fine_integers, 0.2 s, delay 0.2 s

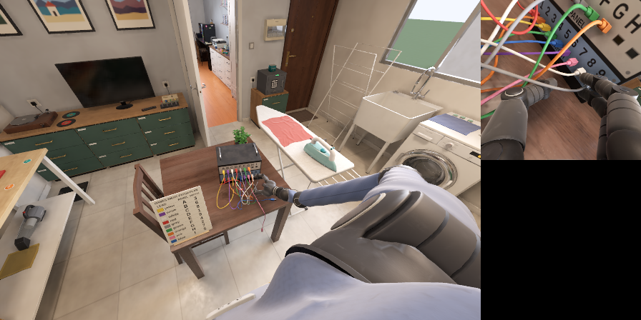R 702 -543 795, 89 18 -41, 38 -80 46, 40, tips 0 -18 177, 15 44 178, -15 44 178. Base. Camera 121 -54 1738, 61 -39 -69, -54 -84 0
70180,-54292,79488,23304,9010,15904,3976,0,-1831,17661,1517,4381,17811,-1517,4410,17776,0,0,0

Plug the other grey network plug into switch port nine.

70656,-54579,79453,23310,9137,15952,5078,0,-1767,17589,1517,5684,17692,-1517,5548,17855,-3,0,3
